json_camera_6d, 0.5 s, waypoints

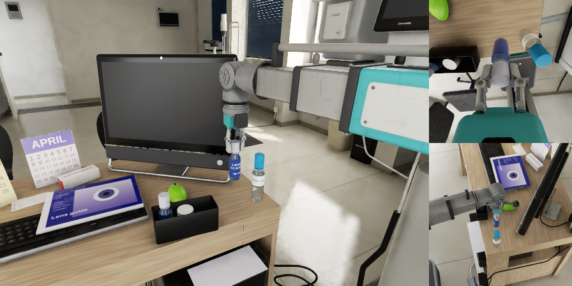R 57 13 702, 1 92 38, 94 -13 30, 24. Camera 465, -1 -93 -38
{"arm": {"position": [0.057, 0.013, 0.702], "rotation": [-0.327, -0.358, 0.875, 0.945, -0.132, 0.300], "gripper": 0.024}}

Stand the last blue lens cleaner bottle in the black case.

{"arm": {"position": [-0.028, 0.056, 0.610], "rotation": [-0.327, -0.356, 0.875, 0.945, -0.128, 0.301], "gripper": 0.013}}
